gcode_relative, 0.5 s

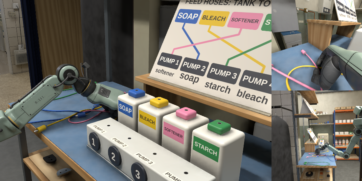R 506 495 2, 4 53 -85, 100 1 6, 6, tips 22 38 128, 24 74 130, 8 53 88, -13 48 79. Base. Camera 904 -453 443, -31 89 -32, 94 33 0

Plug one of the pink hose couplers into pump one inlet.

G91 G1 X0.1 Y0.0 Z27.1 A0.0 B0.0 C0.0 S15.8
M100 (thumb) 0.0 -5.8 0.2
M100 (index) -1.5 4.5 0.0
M100 (middle) 0.1 0.1 1.5
